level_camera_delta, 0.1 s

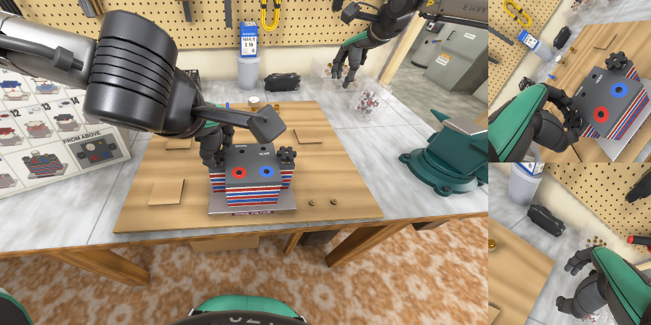R 288 248 552, 0 100 0, -6 0 100, 45, tips 15 17 124, 24 77 125, 7 77 126, -10 40 66, -22 39 60. L -54 254 243, -9 99 5, -28 3 -96, 27, tips 15 -28 123, 24 -69 125, 6 -71 125, -10 -41 57, -22 -41 52. Base. Head 3 44. Camera 393, 0 75 66, 100 0 0

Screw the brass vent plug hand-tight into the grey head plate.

R501500500500500500501t500500500m500500500r500500500l500500500 L501501498500550499485t502478492i498512497m500513496r499500499l500500500 B500500500 E500499
